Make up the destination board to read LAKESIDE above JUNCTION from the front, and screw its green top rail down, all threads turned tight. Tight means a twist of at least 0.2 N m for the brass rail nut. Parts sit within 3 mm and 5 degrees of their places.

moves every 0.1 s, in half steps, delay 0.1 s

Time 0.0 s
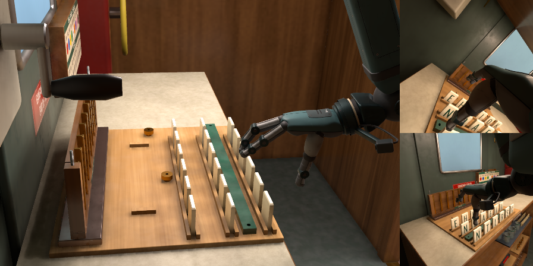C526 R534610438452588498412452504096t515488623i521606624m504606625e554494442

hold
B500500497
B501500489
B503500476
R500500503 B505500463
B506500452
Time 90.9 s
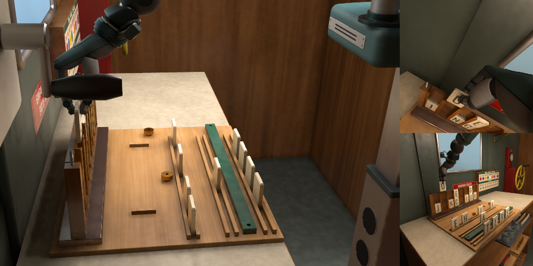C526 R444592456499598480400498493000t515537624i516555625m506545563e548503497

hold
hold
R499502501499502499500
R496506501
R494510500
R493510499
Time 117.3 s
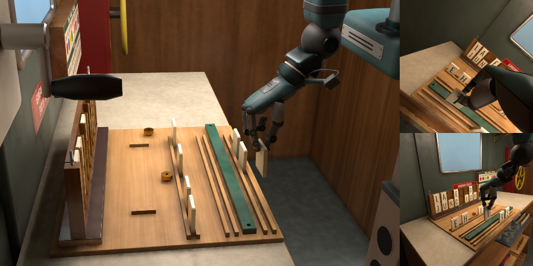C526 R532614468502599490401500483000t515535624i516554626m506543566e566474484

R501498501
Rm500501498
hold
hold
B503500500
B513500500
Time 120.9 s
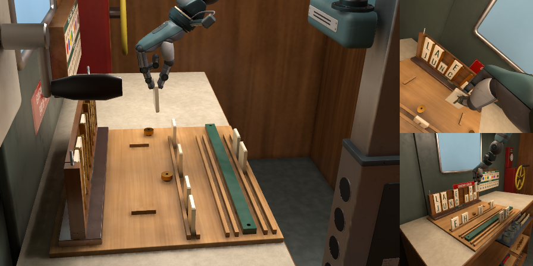C526 R470595504499599489401498485000t515535624i516554626m506544563e554479535

R396468473
R396478476500502503500
R397488481
R415498485
R438504491
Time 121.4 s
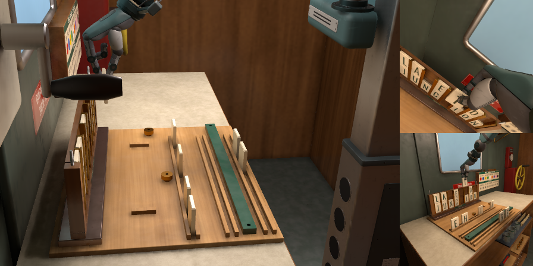C526 R446589498499599489401497485000t515535624i516554626m506544563e547492533

R468510495
R490514498
R500512500t503509498m500501500
R500506500499502501500
R500504500
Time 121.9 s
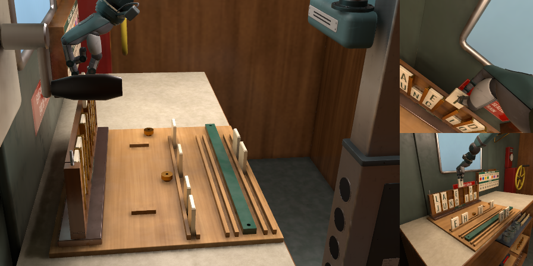C526 R438592497498599489401497486000t515536624i516554626m506545563e543502532

hold
hold
hold
hold
R504500501503496500500t501509497
R506500500506494500500
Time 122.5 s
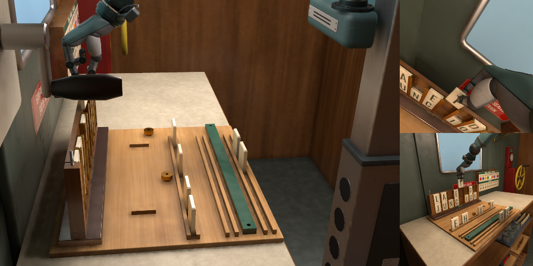C526 R438593497498599488401496486000t516536624i516554626m506545563e543502532

R504502499
R499504499
R494508500
R492510500
R494510500
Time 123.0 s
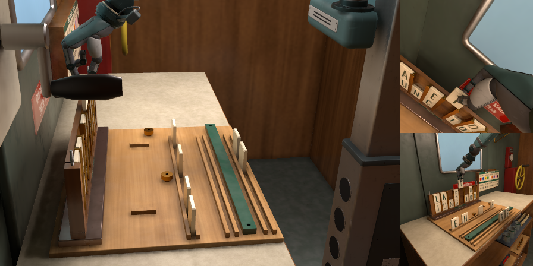C526 R437594497498600490401497484000t516536624i516554626m506545563e542504532

R499510499
R503508500
R503508500
hold
hold
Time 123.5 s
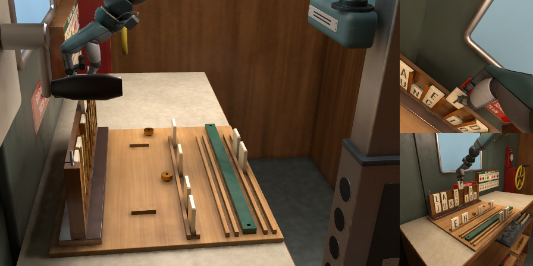C526 R437597497498600490401497484000t516536624i516554626m506545563e542506532

hold
hold
hold
R501518501
R501534501t500507498i501493498
R501544501t500502499i500498499
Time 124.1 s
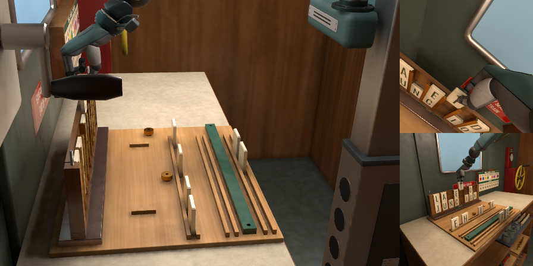C526 R437599497498600490401497484000t516536624i516554626m506545563e542507532

R501540501t500499500i500501500
Rt501497500i500503500
R504502501t500495500i499505500
R516480504t500491500i499512499m500498503
R534468509t499495500i499509499m500499504
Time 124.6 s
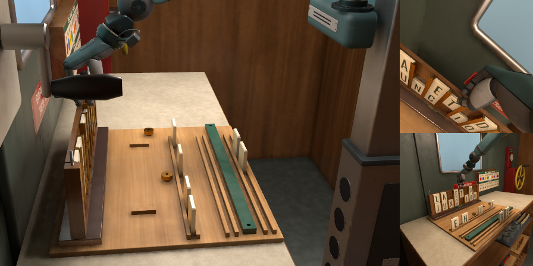C526 R438604497498600490401497484007t516530624i516560626m506545563e541509532

R566472519t500498500m500500506
R597488528t500501500i500501500m500500504
R613508532m500498505
R613520532500502497500m500498504
R610532532499502496500m500500505
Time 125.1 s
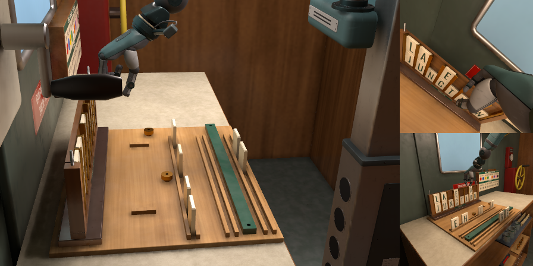C526 R458602503497599490401496484011t515528624i515566625m507543570e547491534

R609536531499504496500m500500502
R609538531m500501502
R609536531500502497500
R609538531500502497500
R607538529499504496500
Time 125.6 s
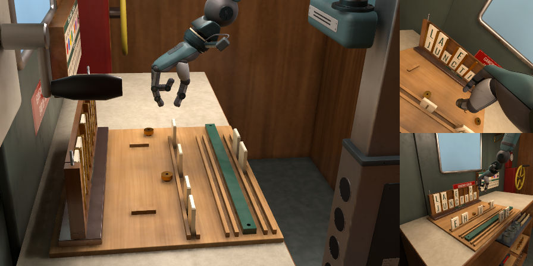C526 R489611512499599489401498486011t515528624i515565625m507543574e553480536

R606538531
R606536531499502499500
R606536531499502499500
R604536529
R582528523500502497500
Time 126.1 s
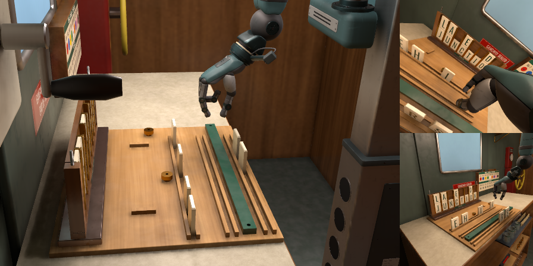C526 R516621520500599488401499489011t515528624i515565625m507543574e552482536

R555520516500502497500
R530510507
R516506504
R507502501
hold
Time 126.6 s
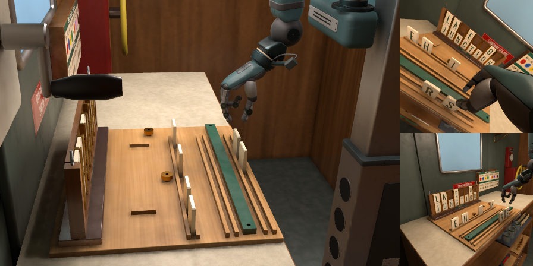C526 R525624523501599487401500490011t515528624i515565625m507543574e551484536

hold
hold
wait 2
R499524499
R500546497t500505500i500496500
R500556497
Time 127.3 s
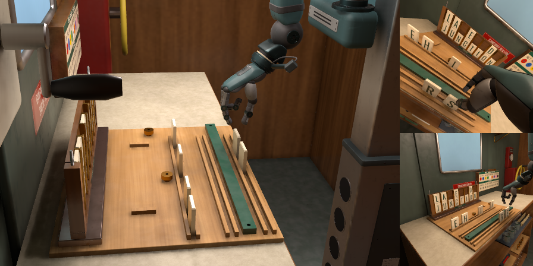C526 R524628522501599487401500490010t515529624i515565625m507543574e548488535

R499548499t500505500i500496500
R500530500t499504500i500495500
Rt499504500
Rt500504500i501495500
Rt500505500i500495500
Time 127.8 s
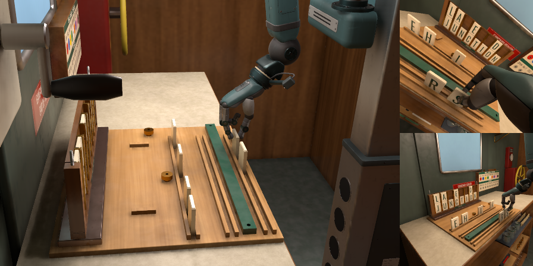C526 R524635522501599487401500490000t515536624i516558626m507543574e545495534

Rt500505500i500495500
Rt500503499i500497499
R500496500t501506497i501493497m500500498
R500476500t501509496i502491496m500500497
R499448499m500500497
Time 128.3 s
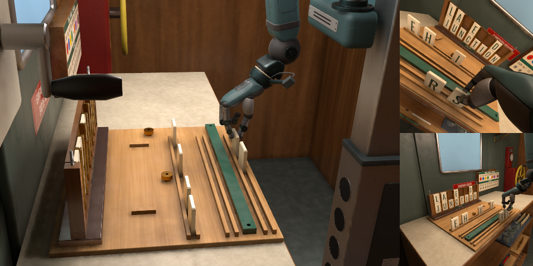C526 R524633522501599487401500490000t515537624i516556625m507543573e546493534

R486418494t501510497i501491497m500500497
R468404490i501491497m500500497
R438414480499500501500m500500497
R414436472m500500497
R398450468
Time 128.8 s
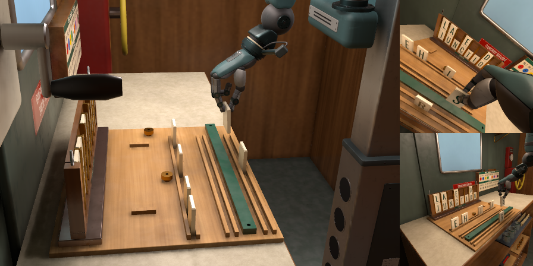C526 R515614519501599487401499490000t515538624i516556625m507544569e555477536

R393454468m500500497
R394456469500500503500
R396456468m500500497
R396458468500500503500
R393458468500500503500
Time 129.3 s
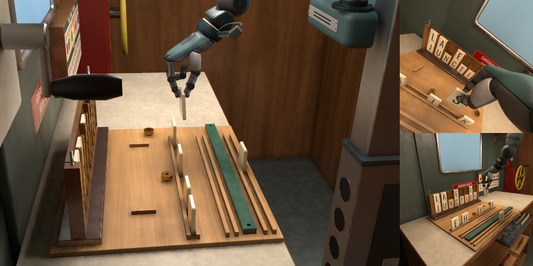C526 R485602510500599486401499489000t515538624i516556625m507544564e557475536

R394458469m500501498
R396456468500500503500
R396456468499500504500
R394460469
R393472473
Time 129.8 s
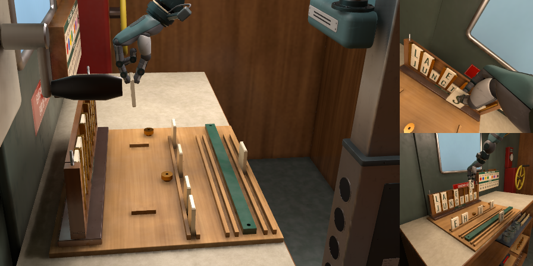C526 R461592502499599486401497489000t515538624i516556625m507545563e553481535

R393484476
R411496484
R435504491500502503500
R466510497
R489514500
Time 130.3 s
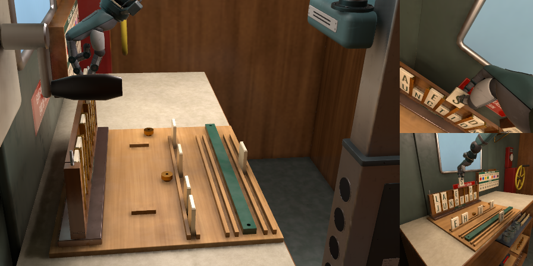C526 R438591497498599486401497490000t515538624i516556625m507545563e543500533

R500512500
R500506500
R500502500
hold
hold
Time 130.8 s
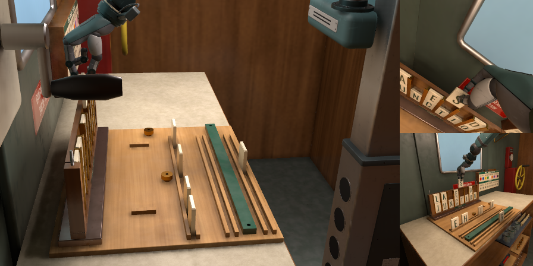C526 R438592497498599486401496490000t515538624i516556625m507545563e543501533

hold
R500500500
R500500500500500500500
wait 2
R503502500497500503500
R504506499497502506500
R500508497
R496510499
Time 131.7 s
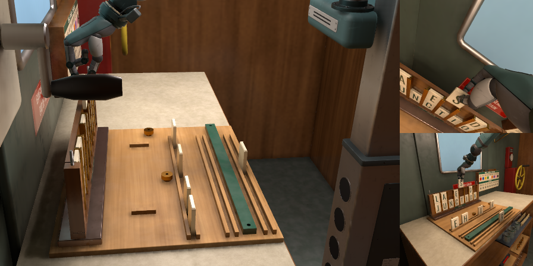C526 R438593497496599485401494490000t515538624i516556625m507545563e543501533

R494512500
R499512501
R501510501
R503506500
R501504499
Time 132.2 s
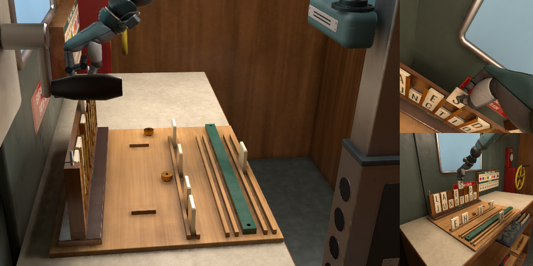C526 R437596497495599485401494491000t515538624i516556625m507545563e542503533

hold
R500500500
hold
hold
R501516501
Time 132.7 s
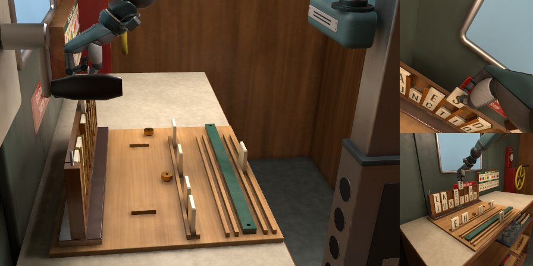C526 R438597497495599485401494491000t515538624i516556625m507545563e542504533

R503532500t501507498i501493498
R503542500t500502499i500498499
R501538499t500499500i500501500
R501522499t500497500i500503500
R504504501t500495500i499505500
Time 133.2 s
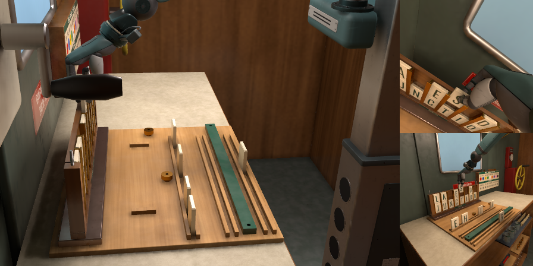C526 R438604497495599485401494491000t515537624i516557625m507545563e541508532

R511480509t500492500i499508500m500499505
R525468520500502500500t500494500i499506500m500499504
R551472540500504500500m499499508
R574488559500506500500
R586510567504504499500
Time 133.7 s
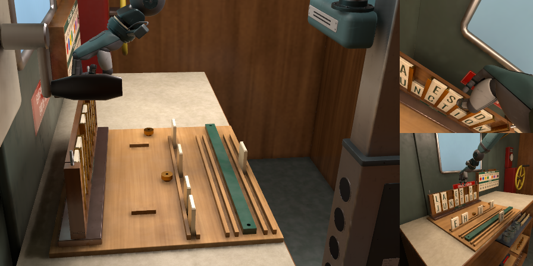C526 R445600503495599485401493492010t515529624i515565625m506543569e545495535

R583526567507500496500m500500502
R579542563510496496500m500500502
R577552562511496494500m500500502
R576556560513494496500m500500502
R576558560513494496500m500501502
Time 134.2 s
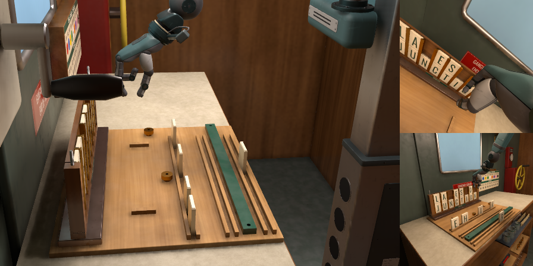C526 R464608518496599490400495491010t515529624i515565626m506543572e547488540

R576556560511494497500
R572554556510496496500
R556542546510496496500
R538528530
R520514517504498499500
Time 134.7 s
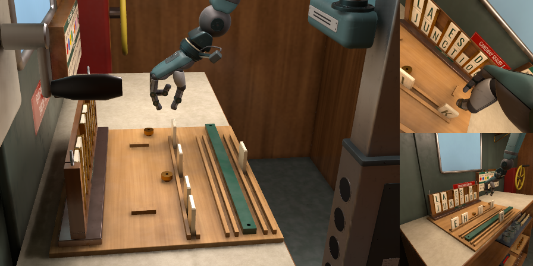C526 R483622533499600501401499486011t515529624i515565626m506544574e546489545

R510508510
hold
R501500501
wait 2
R500500500
hold
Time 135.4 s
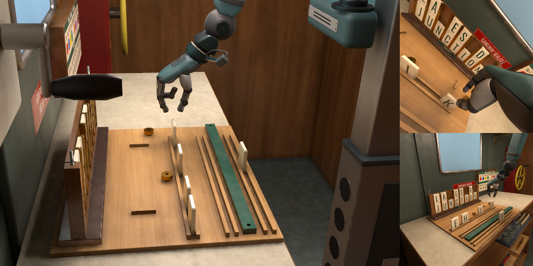C526 R485623535500600502401500486011t515529624i515565626m506544574e546489546

R500504500
R500522500
R500544500t501504500i501494500
R500554500
R500550500t500504500i500494500
R500530500t500504500i500494500
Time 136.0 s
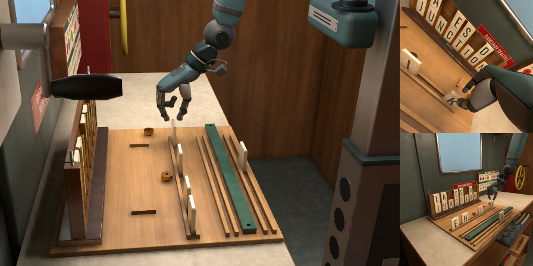C526 R485631535500600502401500486006t515531624i516561626m506544574e543495545

R503512500i501495500
Rt500504500i501494500
Rt500504500i501494499
Rt500502499i500496498
Rt501506498i501493497m500500498
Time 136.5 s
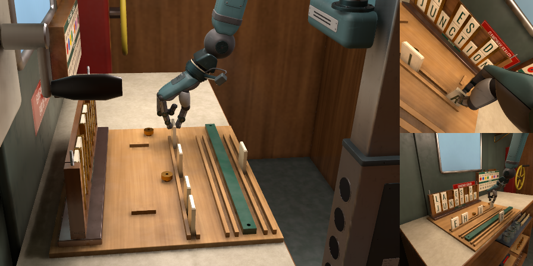C526 R485635535500600502401500486000t515535625i516555626m506544574e541499545

R500496500t501509497i501491497m500500497
R500476500i501492497m500500497
R500452500t501509497i502491497m500500497
R500426500m500500497
R500412500m500500497
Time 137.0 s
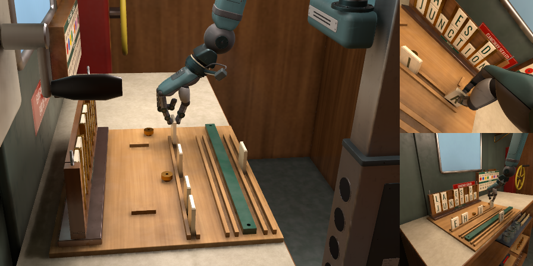C526 R485629535500600502401500486000t515536624i517554625m506544570e545491545

R501424501
R500448500m500500497
R500472500
R500486500
Rm500500497
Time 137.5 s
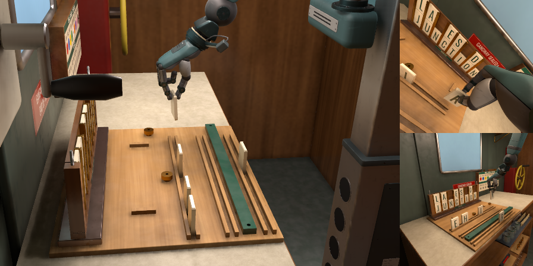C526 R485614535500600502401500486000t515536624i517554626m506544567e550482546

R500496500
hold
Rm500501498
hold
hold
B497500500
